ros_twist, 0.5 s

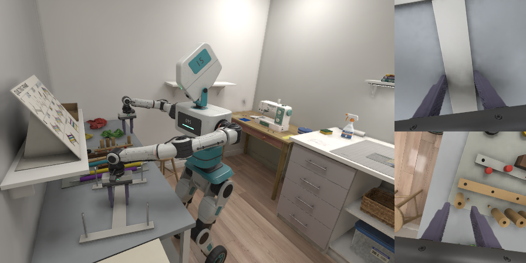R 229 -632 105, 0 0 -100, 100 -5 0, 44. L 571 8 15, 0 1 -100, 92 -40 0, 56. Base. Camera 858 813 709, -65 -67 -35, -74 67 7

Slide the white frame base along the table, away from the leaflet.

right_twist: {linear: {x: 0.000, y: 0.000, z: 0.000}, angular: {x: 0.00, y: 0.00, z: 0.00}}
right_gripper: {position: 0.044}
left_twist: {linear: {x: -0.026, y: 0.007, z: 0.013}, angular: {x: 0.00, y: 0.00, z: 0.04}}
left_gripper: {position: 0.044}
cmd_vel: {linear: {x: 0.000, y: 0.000}, angular: {z: 0.000}}
